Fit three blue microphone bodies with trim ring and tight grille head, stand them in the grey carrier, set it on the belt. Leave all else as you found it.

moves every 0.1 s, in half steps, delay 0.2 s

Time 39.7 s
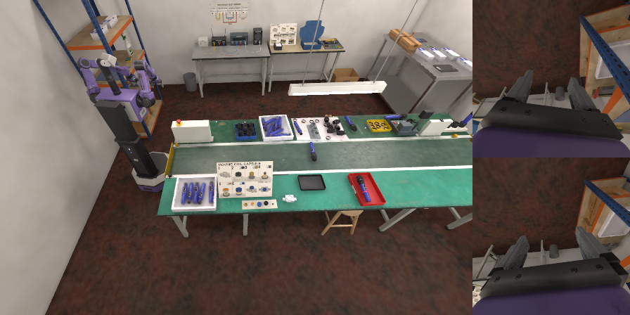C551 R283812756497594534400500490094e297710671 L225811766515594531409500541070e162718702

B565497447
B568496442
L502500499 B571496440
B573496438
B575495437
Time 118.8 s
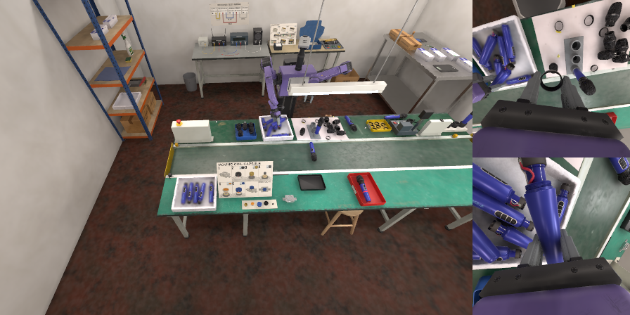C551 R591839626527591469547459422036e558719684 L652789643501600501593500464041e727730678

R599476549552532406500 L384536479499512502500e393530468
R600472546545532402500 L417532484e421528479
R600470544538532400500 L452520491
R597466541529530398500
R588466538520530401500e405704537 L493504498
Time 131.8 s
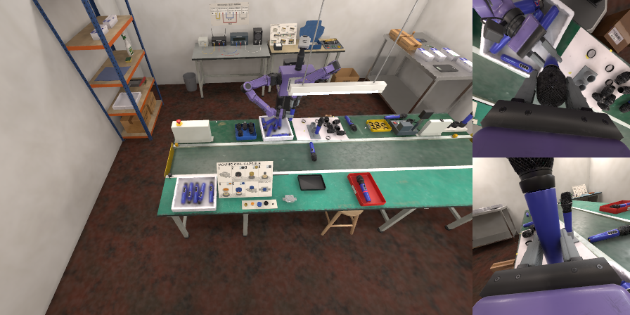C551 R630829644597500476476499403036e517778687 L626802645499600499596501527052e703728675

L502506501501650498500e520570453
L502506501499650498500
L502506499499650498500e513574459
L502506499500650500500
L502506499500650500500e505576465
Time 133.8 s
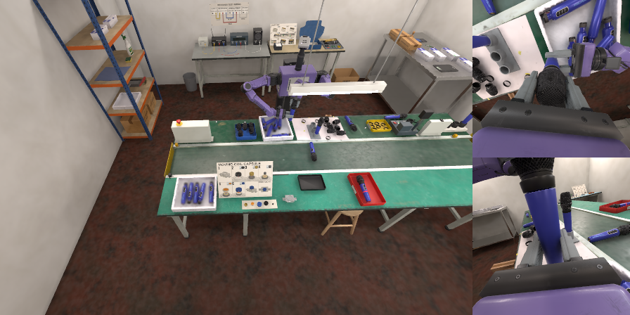C551 R630829644597500476476500403036e517778687 L626802645500600500417500556052e705775655

L500504500500650500500e500502500
L500506500500650500500
L501506502502650499500
L501504502502642499500
L501506502502606499500
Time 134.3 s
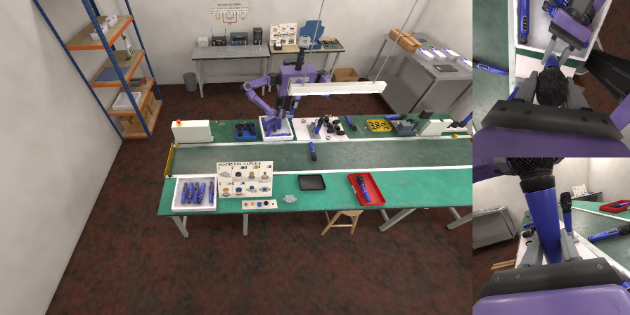C551 R630829644597500476476500403036e517778687 L626802645500600499503501600052e705775655

hold
L501506502
hold
hold
hold
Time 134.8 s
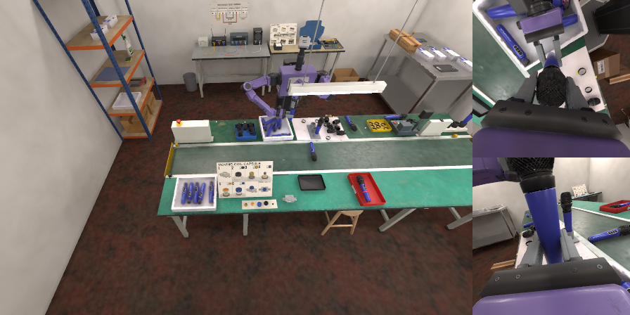C551 R630829644597500476476500403036e517778687 L626802645499600499563501578052e703781656

L501504502504502499510
L501504502504502499508
hold
hold
L501500502500476500500
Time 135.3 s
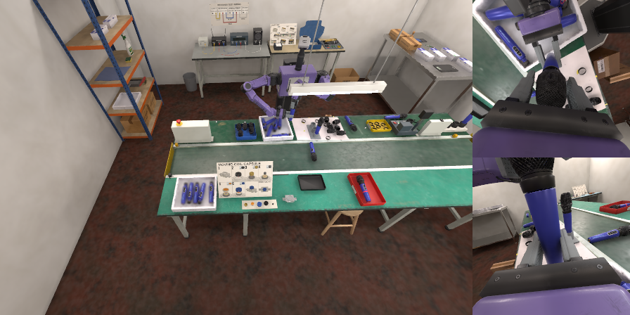C551 R630828644597500476476500403036e517778687 L626803645500600500564500577062e703781656

L501500502500434500500
L500500500500394500500
L500500500501368502500e523448500
L500498500501360502500
L498500501501356502500e520442505
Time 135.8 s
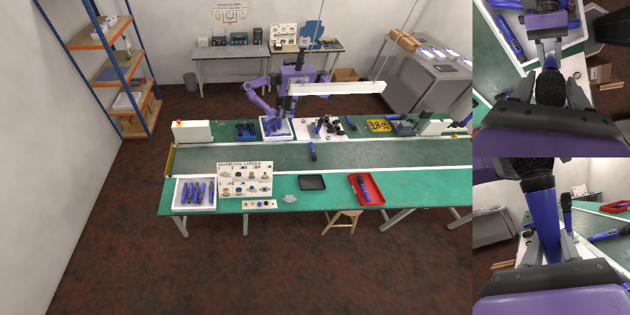C551 R630828644597500476476500403036e517778687 L626803645500600500543500590060e704778655

L498500501501356502500
L498500501501356502500e517440510
L498498501501356502500
L500498500501356504500e512438513
L500498500501356502500
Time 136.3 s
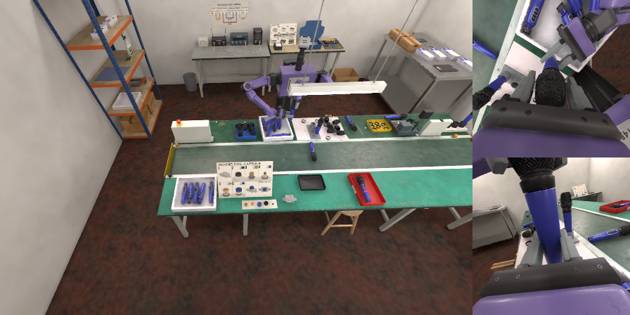C551 R630829644597500476476500403036e517778687 L626803645499600500450500587060e708766656

L500498500501356502500e507436519
L498498501501356502500
L498498501501356502500e501436525
L500500500501356502500
L500500500501356502500e494436531
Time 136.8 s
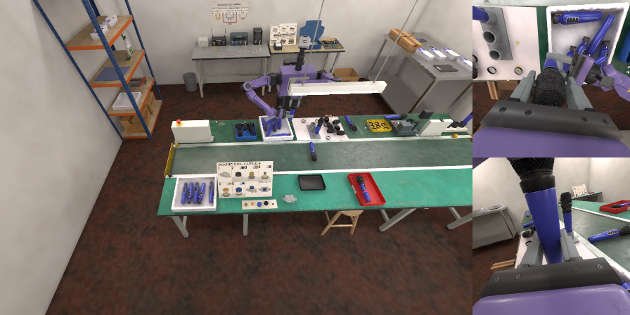C551 R630828644597500476476500403036e517777687 L626803645498600499400498507060e709753660

L502500499501356502500
L500498500501356502500e485436535
L500498500501356502500
L500498500501356502500e478440541
L502500499501356502500
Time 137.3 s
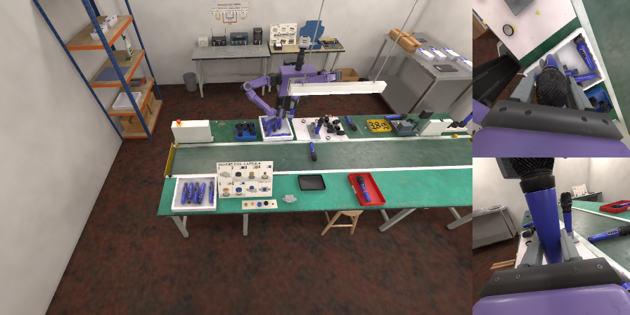C551 R630829644597500476476500403036e517778687 L626803645499600497431497428060e708740666

L502500501501356502500
L502498499501356502500e468446549
L501498502501354502500
L500498500501356502500
L501500502501356502500e459456553
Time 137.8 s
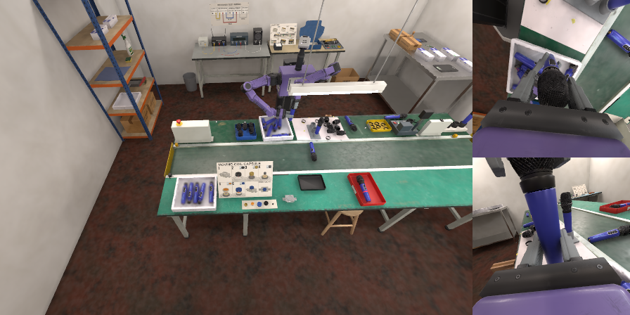C551 R630829644597500476476500403036e517778687 L626803645500600497531497405060e702728675

L500500500501356502500
L500500500501356502500
L500500500501356502500e455470554
L500498500501356502500e466480543
L500498500501356502500e482490524
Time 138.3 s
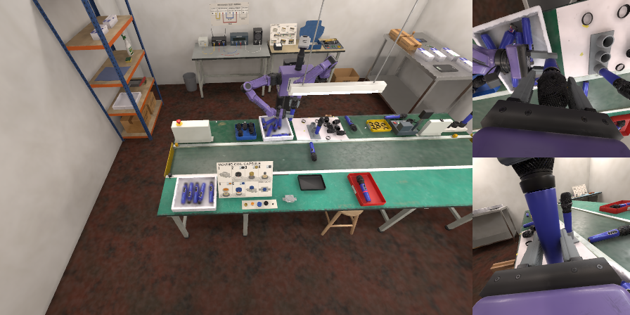C551 R630828644597500476476500403036e517777687 L626803646501600499596498473060e694720685

L500498500501356502500e494496510
L502500499501366502500e501498502
L500500500501386502500e504498499
L501500502501416502500
hold
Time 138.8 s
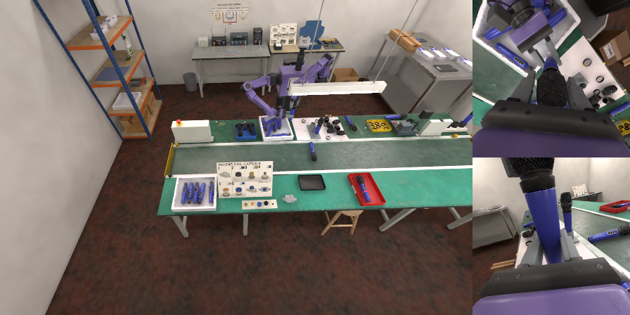C551 R630828644597500476476500403036e517778687 L626803645501600500577499564060e689717690

L501500502500478500500
hold
L502500499500498500460
L502500499500500500460
L500500500500500500460
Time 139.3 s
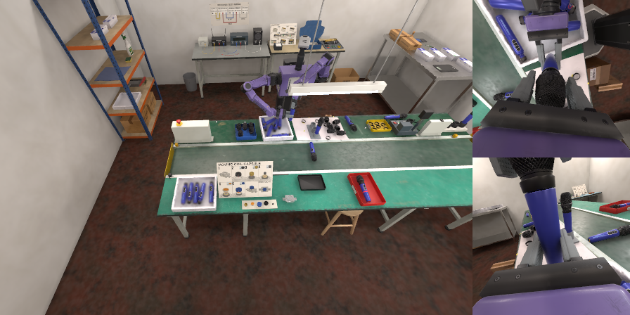C551 R630828644597500476476500403036e517777687 L626803646500600500548500588060e689717691

L500500500500500500490
L500498500500500500490
L500498500500500500490
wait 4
L501500502500546500500e519510480
L501500502498592501500
L501500502501632502500e551530444
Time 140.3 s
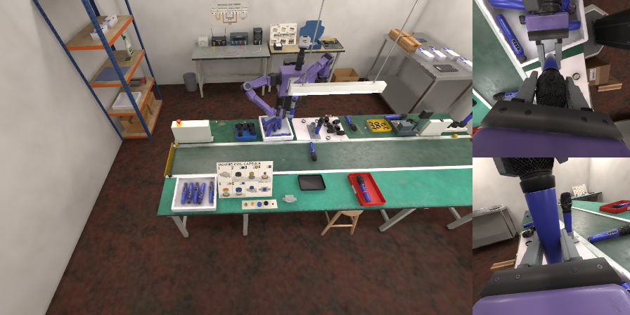C551 R630828644597500476476500403036e517777687 L626803646500600501548500588052e689717691

L502500499501646502500
L502500499501650502500e550544436
L499500498501650502500
L500500500501650502500e543554438
L498500501501650502500
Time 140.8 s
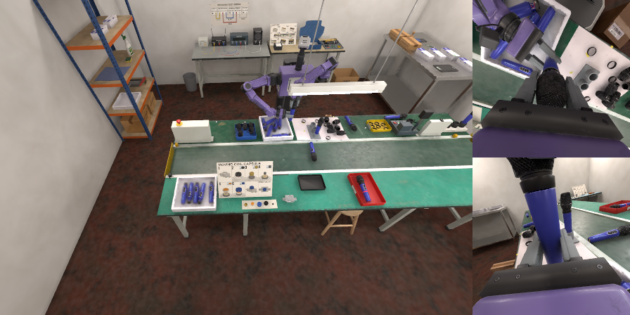C551 R630828644597500476476500403036e517778687 L626803646500600500598500520052e697721682

L498500501501650502500e536562442
L500500500501650502500
L498500501502650501500e527568449
L498500501502650501500
L499500502502652501500e518572455
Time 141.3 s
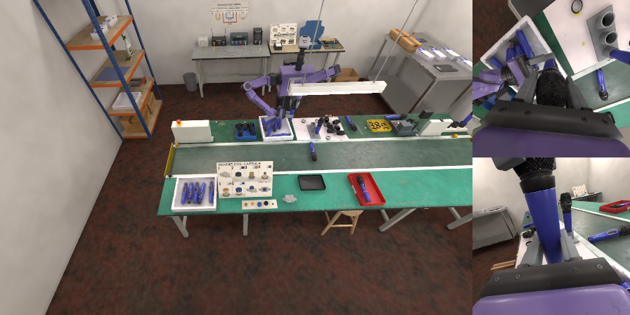C551 R630828644597499476476500403036e517778687 L626803645500600500568500427052e704732671

L499500502503652503500
L499500502503652503500e512572463
L499500502504652501500e507572467
L499500504504650499500
L499500504502650499500e496574472
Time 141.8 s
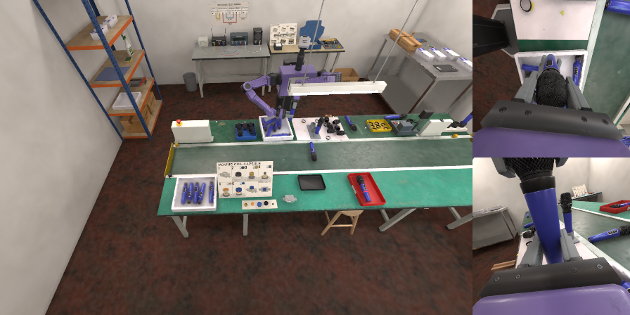C551 R630828644597499476476500403036e517778687 L626803645499600500473499404052e708745663

L499500504502650499500
L501500504502652499500e494576479
L501500502502652499500
L501500502500652500500e485572485
L501500502500652500500
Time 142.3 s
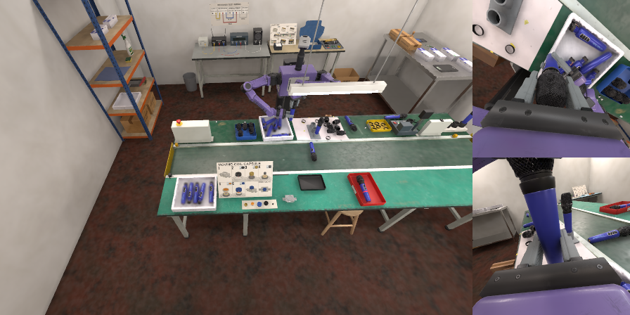C551 R630828644597500476476499403036e517777687 L626803645500600500404500472052e708759658

L501500502500652500500e479570491
L501500502500652500500
L501500502500652500500e487540498
L501500502500650500500e496518499
L501500502500650500500e500504500
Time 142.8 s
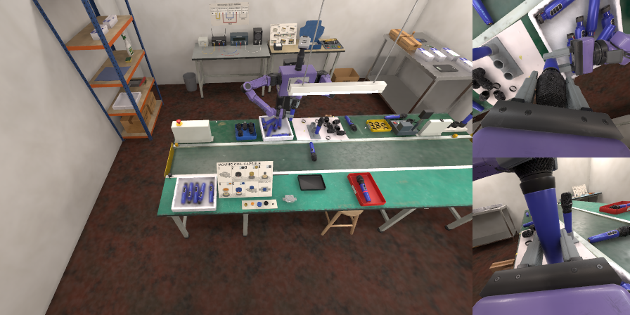C551 R630828644597500476476499403036e517778687 L626803645500600501426500568052e705773656

L501498502500642500500
L501500502500634500500
L501500502500618500500
L499500502501606502500
L499498502501592502500
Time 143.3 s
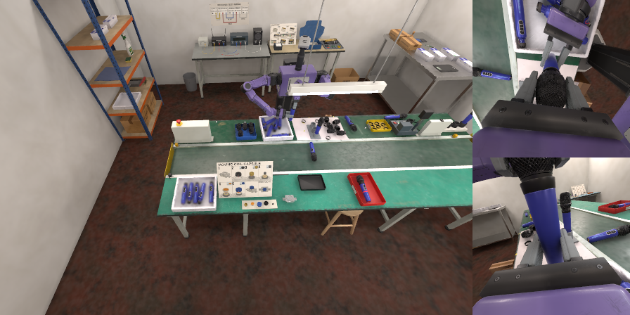C551 R630828644597500474474499403036e517778688 L626803645500600500512500599053e704777655

L501500502500578500500
L501500502500552500500
R502500501500494500500 L501500502
L501500502500516500500
R502500501
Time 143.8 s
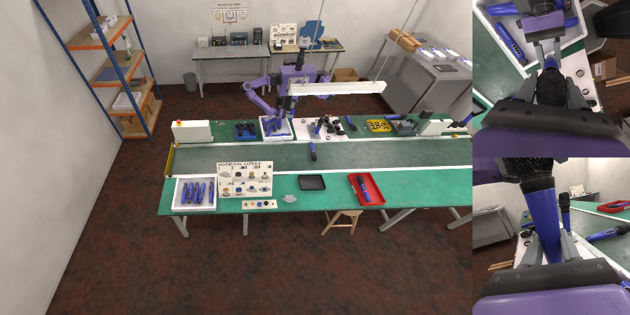C551 R630829644596500474474500404036e516778688 L626803645500600500560500580051e702782656

hold
hold
R501498502500498500526
hold
R501500502
L500498500
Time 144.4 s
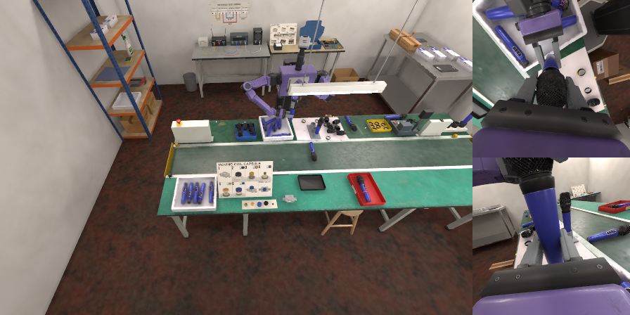C551 R630829644597500475475499403045e517778688 L626803646500600500563500578051e702783656

R489500505
R463500510
R432500515500498500500 L508498498500492500500
R403500517501496504500 L524498495500476500500
R396502513503490510500 L539496491500460500500
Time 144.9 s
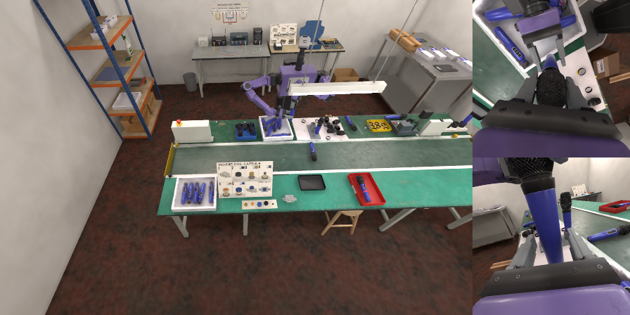C551 R628829645597500476476499403062e516777689 L626803646500600500564500577051e702783656

R399506504504482520500e473552632 L551496488500448500500
R405514494506474529500e487546593 L556496486500442500500
R400520485507470540500e496526551 L562496484500436500500
R376526475506464552500e499502517 L576498481502424499500
R354528469505458563500e499484484 L589496477502410499500
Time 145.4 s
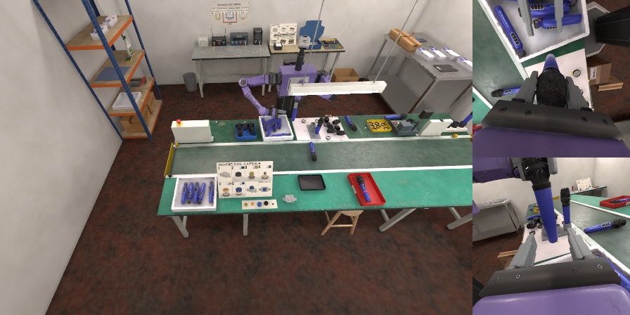C551 R610829646598507483483499401062e510783712 L632803644499600500544500590051e709781656

R336528463501452570500 L599496476502400499500
R326526460497448571500 L604498477500394500500
R323524457491448571500 L605498474500394500500e600466536
R321524455487448570500 L603498475500392500500e593468540
R321522455480448570500 L605498474502394499500e587474544
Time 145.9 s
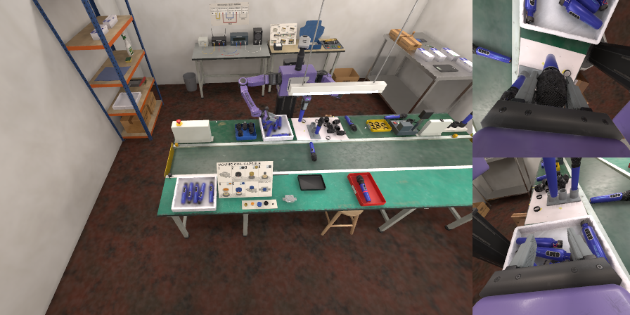C551 R583834641589545510511500401062e510781711 L649803640499600500486500599051e727775659

R318520454476446569500 L604500477502394499500
R317518450471446566500 L604506477501394498500
R317516448468446563500 L599512476499394498500
R318516444463446560500 L592524478499398498500e561494547
R318514444461448559503 L579532480500406500500
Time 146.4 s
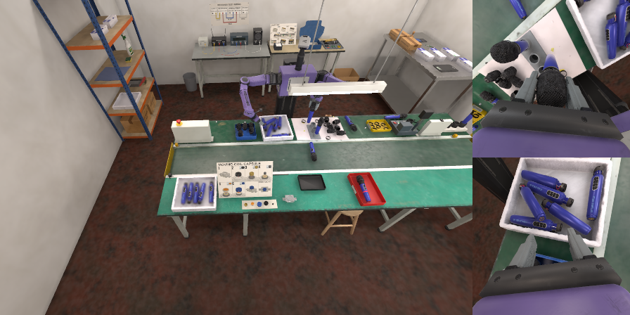C551 R548839632553580526544500410062e513772698 L669803635499600500423499564051e744769668

R323514442457448554500 L563534486500424500500
R337510444456452550500 L543526490500446500500
R368508454463460538500 L526516495500470500500
R403504467471470529500
R442502479
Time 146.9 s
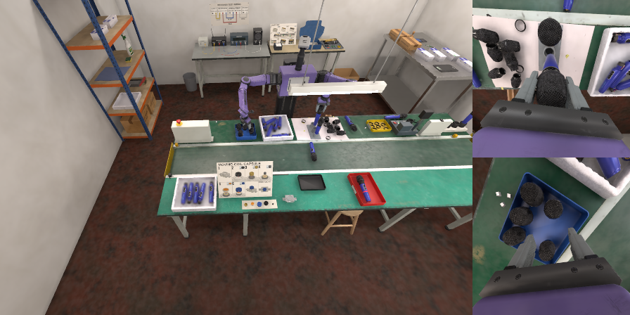C551 R513842621513598513572500431065e514770695 L685809632499600500400499510051e755769676

hold
L500498500
hold
hold
hold
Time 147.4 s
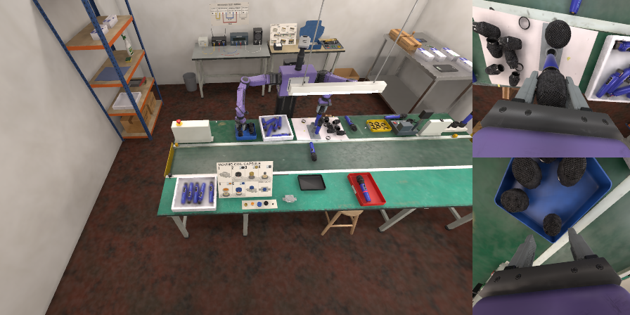C551 R501843616499600502580502440065e513771697 L686810631499600500400499504051e755769677

hold
L498516494
L499534488502500499500
L498552486
L499556490
L499558496
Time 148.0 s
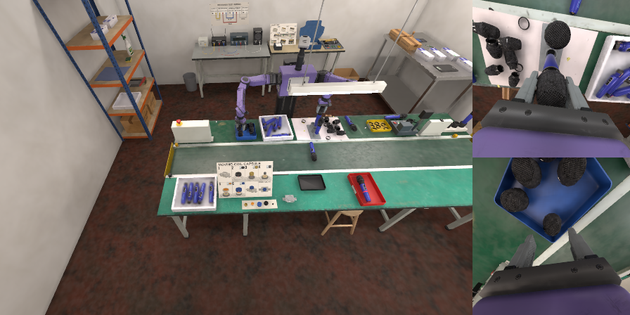C551 R501842616499600501580502440065e513771697 L686811631499600500400499504051e755770676

L500556500e502536499
L501554502
L501548502
L500538500
L500528500
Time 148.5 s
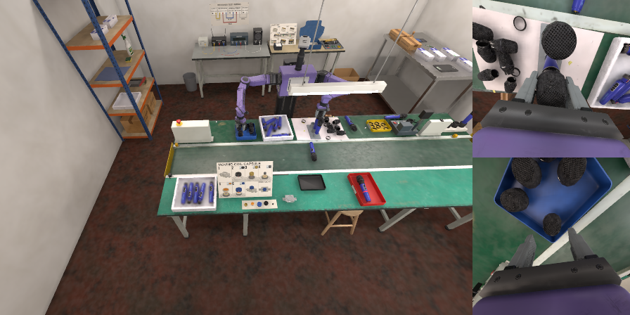C551 R501843616499600501580502440065e513771697 L685822629500600501400500504051e755776676

L500518500
hold
hold
hold
hold
